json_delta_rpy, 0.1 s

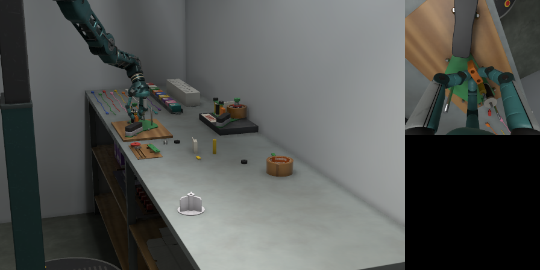R 398 312 871, -10 -1 -100, -49 87 4, 12, tips 0 -11 151, 17 10 154, -10 6 151. Base. Camera -117 -2298 1526, 29 92 -27, 95 -30 0

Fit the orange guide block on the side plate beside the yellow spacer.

{"arm": {"position": {"x": 0.0, "y": 0.1, "z": -0.7}, "grip": 0.00}}
